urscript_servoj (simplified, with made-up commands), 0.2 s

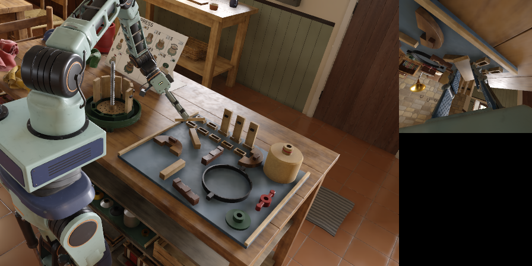R joints -27 66 -3 84 -58 60 -76, 584 23 87, 20 -74 -64, 63 60 -50, 35. Torso joints 457. Base. Camera -375 -702 830, 69 45 -56, 63 -77 15
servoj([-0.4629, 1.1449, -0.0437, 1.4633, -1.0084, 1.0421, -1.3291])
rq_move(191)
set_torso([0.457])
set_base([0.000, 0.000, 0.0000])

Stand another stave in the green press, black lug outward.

servoj([-0.3054, 1.0573, 0.0928, 1.4083, -0.8443, 1.0987, -1.6155])
rq_move(209)
set_base([0.000, 0.000, 0.0001])
